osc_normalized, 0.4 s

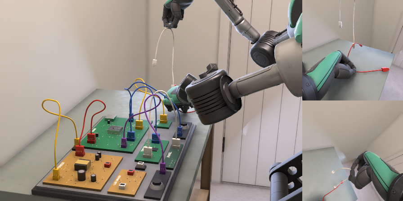R 514 -452 257, 13 11 -99, 64 -76 0, 0, tips 18 38 107, 19 51 108, 7 44 66, -10 42 59, -22 41 53. L 433 -343 15, -13 -55 -83, -85 49 -20, 0, tips 15 -45 123, 17 -54 126, 7 -45 63, -10 -43 56, -22 -42 51. Base. Camera 183 1012 514, 25 -91 -32, -97 -26 0

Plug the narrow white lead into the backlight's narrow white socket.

[0.078, 0.075, -0.127, -0.002, -0.001, 0.197, 1.00, 0.000, 0.000, 0.000, 0.000, 0.000, 0.000, 0.000, 0.000, 0.000, 0.000, 0.000, 0.000, 0.000, 0.000, 0.000, 0.000, 0.000, 0.000, 0.000, 0.000, 0.000, 1.00, 0.000, 0.000, 0.000, 0.000, 0.000, 0.000, 0.000, 0.000, 0.000, 0.000, 0.000, 0.000, 0.000, 0.000, 0.000, 0.000, 0.000, 0.000]
